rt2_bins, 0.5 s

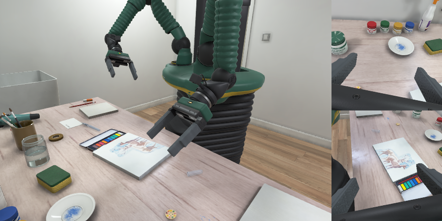R 394 -17 260, -18 78 -60, 89 39 24, 110. L 328 513 183, 79 28 -55, 28 -96 -8, 110. Base. Camera 429 978 458, -22 -91 -36, -97 24 0

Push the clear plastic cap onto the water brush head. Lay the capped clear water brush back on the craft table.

0 129 124 128 129 128 128 0 129 124 130 129 128 128 0 127 126 128
